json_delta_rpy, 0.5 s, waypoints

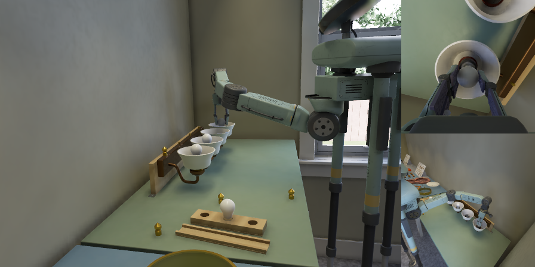R 569 -505 168, 0 0 -100, 100 6 0, 40. Base. Camera 678 1121 454, 0 -98 -21, -100 1 -5

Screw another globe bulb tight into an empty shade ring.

{"arm": {"position": {"x": -0.9, "y": -0.4, "z": -2.4}, "rotation": {"roll": 0.3, "pitch": -0.1, "yaw": -63.8}, "grip": 0.31}}
